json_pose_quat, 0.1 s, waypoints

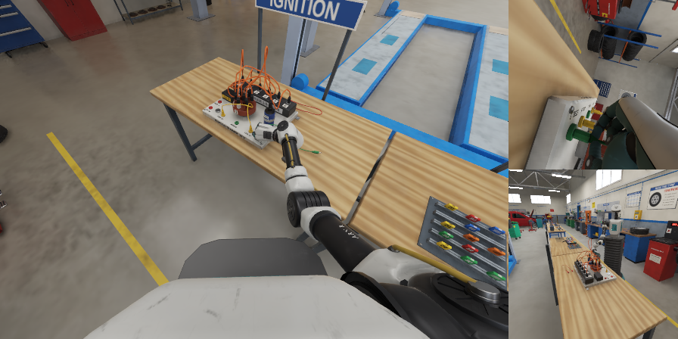R 703 -50 66, 88 7 -46, -7 100 2, 0, tips 15 39 104, 19 55 107, 7 45 62, -10 43 56, -22 42 51. Base. Head -1 55. Camera 67 -1 664, 56 -1 -83, -2 -100 0
{"arm": {"position": [0.703, -0.050, 0.066], "rotation": [0.519, -0.023, 0.854, 0.026], "gripper": 0.000, "thumb": [0.015, 0.039, 0.104], "index": [0.019, 0.055, 0.107], "middle": [0.007, 0.045, 0.062], "ring": [-0.010, 0.043, 0.056], "little": [-0.022, 0.042, 0.051]}, "base": [0.000, 0.000, 0.000], "head": [-0.022, 0.961]}

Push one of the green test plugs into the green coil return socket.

{"arm": {"position": [0.698, -0.051, 0.043], "rotation": [0.514, -0.031, 0.857, 0.018], "thumb": [0.020, 0.054, 0.095], "index": [0.023, 0.036, 0.095], "middle": [0.007, 0.045, 0.063], "little": [-0.021, 0.042, 0.051]}, "base": [0.000, 0.000, -0.001], "head": [-0.027, 0.961]}
